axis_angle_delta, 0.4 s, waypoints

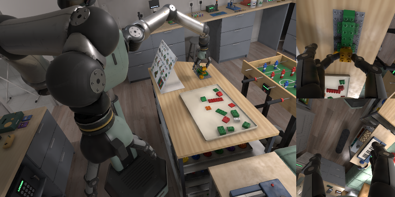R 632 -263 1284, 0 0 -100, 0 100 0, 126, tips 0 -75 145, 23 74 147, 0 74 147, -23 74 147. L 150 802 882, 0 0 -100, 56 83 0, 25, tips 0 22 144, 23 -78 145, 0 -20 146, -23 -78 145. Base. Camera 870 -324 1631, -65 47 -60, 68 71 -17

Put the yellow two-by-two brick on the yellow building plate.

right position: 0.0 0.0 0.0; rotation: 0.57 -0.82 -0.09 0.1
left position: -0.1 0.2 -0.7; rotation: -0.97 -0.23 0.01 0.5; gripper: 1.1; thumb: 0.0 -2.2 -0.9; index: 0.0 0.0 0.0; middle: 0.0 3.2 -1.6; ring: 0.0 0.0 0.0
base: 0.0 0.0 0.0
